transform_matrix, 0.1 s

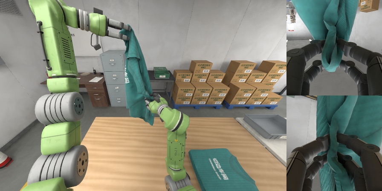R 600 -40 1337, 92 33 -22, -38 90 -23, 0, tips 19 -6 148, 18 10 148, -18 5 148, -18 -11 148. L 636 74 1668, 45 -86 -24, 88 47 0, 1, tips 19 9 144, 18 -8 143, -18 -9 144, -18 7 143. Base. Head 0 33. Camera 124 1 1670, 84 0 -55, 0 -100 0
right matrix: -0.127 -0.378 0.917 0.600 -0.292 0.898 0.329 -0.040 -0.948 -0.226 -0.224 1.337; gripper: 0.000; thumb: 0.019 -0.006 0.148; index: 0.018 0.010 0.148; middle: -0.018 0.005 0.148; ring: -0.018 -0.011 0.148
left matrix: -0.114 0.884 0.454 0.636 0.208 0.468 -0.859 0.074 -0.972 -0.004 -0.237 1.668; gripper: 0.001; thumb: 0.019 0.009 0.144; index: 0.018 -0.008 0.143; middle: -0.018 -0.009 0.144; ring: -0.018 0.007 0.143
base: 0.000 0.000 0.000
head: 0.000 0.575

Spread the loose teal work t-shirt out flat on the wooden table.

right matrix: -0.096 -0.367 0.925 0.603 -0.414 0.860 0.298 -0.056 -0.905 -0.355 -0.235 1.351; thumb: 0.019 0.025 0.128; index: 0.018 -0.032 0.118; middle: -0.018 -0.037 0.116; ring: -0.018 0.031 0.118
left matrix: -0.123 0.862 0.491 0.633 0.202 0.507 -0.838 0.088 -0.972 -0.004 -0.237 1.662; gripper: 0.000; thumb: 0.018 -0.012 0.132; index: 0.018 0.021 0.125; middle: -0.018 0.022 0.125; ring: -0.018 -0.022 0.124
head: 0.000 0.576
